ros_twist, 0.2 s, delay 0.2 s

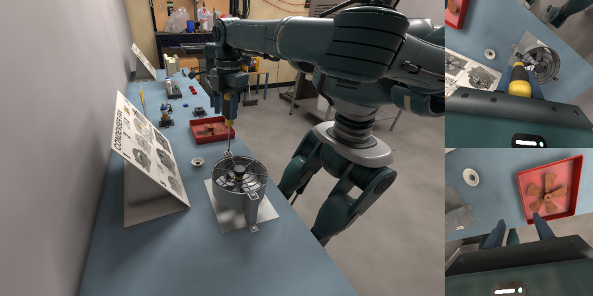R 410 -272 180, 0 -1 -100, -2 -100 1, 58. L 433 -39 258, -3 0 -100, -34 94 1, 29. Base. Camera 623 483 508, -26 -79 -56, -95 31 0

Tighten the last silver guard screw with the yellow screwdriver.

right_twist: {linear: {x: 0.000, y: 0.000, z: 0.000}, angular: {x: 0.00, y: 0.00, z: 0.00}}
right_gripper: {position: 0.058}
left_twist: {linear: {x: 0.000, y: 0.000, z: 0.000}, angular: {x: 0.00, y: 0.01, z: -1.11}}
left_gripper: {position: 0.000}
cmd_vel: {linear: {x: 0.000, y: 0.000}, angular: {z: 0.00}}
